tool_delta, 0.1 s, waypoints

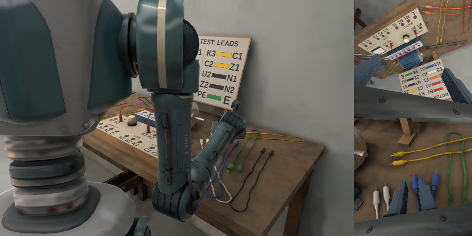R 186 407 851, 12 57 81, 99 0 -15, 20. L -402 55 866, 43 85 30, -15 -26 95, 110. Base. Camera 456, 0 37 93, 100 0 0

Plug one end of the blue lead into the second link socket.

R498502526500500498500 L500500500 B500500500
